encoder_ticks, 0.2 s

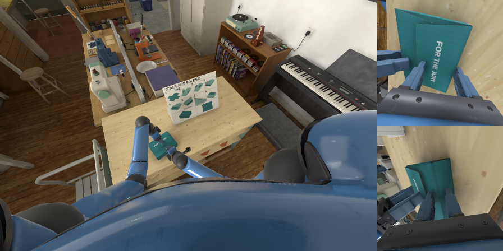R joints -47 -13 98 -21 -44 -60, 403 55 49, 63 32 -70, -63 -32 -71, 27. L joints -8 11 85 14 -99 -52, 485 106 64, -8 -23 -97, 87 45 -17, 64. Torso joints 787. Base. Camera 95 -14 876, 49 -11 -87, -21 -98 0
1508,1902,3164,1810,1548,1369,27,1958,2175,3017,2206,926,1457,64,787,0,0,2048

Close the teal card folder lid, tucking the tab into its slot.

1510,1904,3161,1814,1546,1366,27,1957,2175,3008,2207,933,1456,64,787,0,0,2048
